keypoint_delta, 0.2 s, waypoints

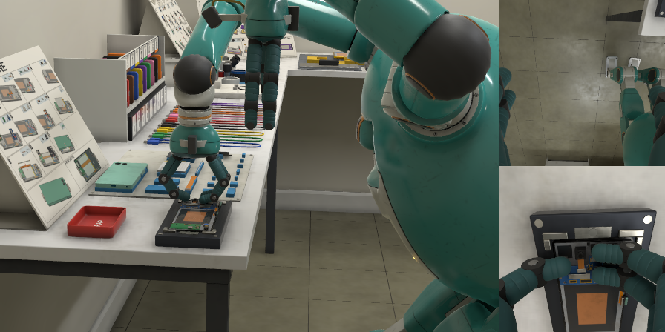R -90 464 1450, 1 100 0, 100 -1 -6, 17, tips 0 -18 130, 12 16 131, -12 16 131. L 24 213 1088, 0 100 0, 9 0 100, 126, tips 0 75 145, 12 -74 147, -12 -74 147. Base. Camera 1251, 1 26 96, 100 -2 0

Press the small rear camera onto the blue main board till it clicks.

R500500500496499500505499500t500500499i500501500m500501500 L500500500 B500500500
